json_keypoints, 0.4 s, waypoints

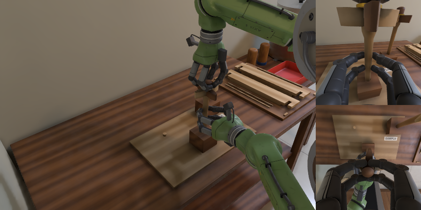R 463 139 1031, 0 0 -100, 24 -97 0, 1, tips 19 -10 130, 18 7 130, -18 8 130, -18 -9 131. L 459 140 926, 98 0 -21, 0 -100 0, 12, tips 18 13 146, 18 -14 146, -18 -14 146, -18 13 146. Base. Camera -97 543 1466, 74 -31 -59, -42 -91 -5
{"right": {"points": [463.7, 139.4, 1151.1, 460.9, 149.6, 1031.1, 466.0, 129.2, 1031.1], "thumb": [18.9, -9.8, 130.3], "index": [18.4, 7.3, 129.9], "middle": [-18.4, 7.8, 130.3], "ring": [-18.4, -9.0, 130.6]}, "left": {"points": [341.5, 140.8, 951.4, 458.6, 124.6, 925.7, 458.8, 156.3, 925.8], "thumb": [17.9, 13.4, 146.1], "index": [18.4, -14.4, 146.2], "middle": [-18.4, -14.2, 146.2], "ring": [-18.4, 13.5, 145.7]}, "base": [0.0, 0.0, 0.000]}

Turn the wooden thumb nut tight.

{"right": {"points": [464.3, 139.3, 1151.4, 449.8, 152.3, 1031.5, 477.9, 126.8, 1031.3], "thumb": [18.9, -17.1, 131.4], "index": [18.4, 16.6, 131.0], "middle": [-18.4, 16.9, 130.4], "ring": [-18.4, -18.0, 130.6]}, "left": {"points": [341.3, 141.1, 951.3, 458.6, 130.8, 925.8, 458.6, 150.8, 925.9], "thumb": [17.6, 3.3, 142.0], "index": [18.9, -1.5, 140.9], "middle": [-17.4, -3.1, 142.1], "ring": [-17.4, 3.6, 142.0]}}
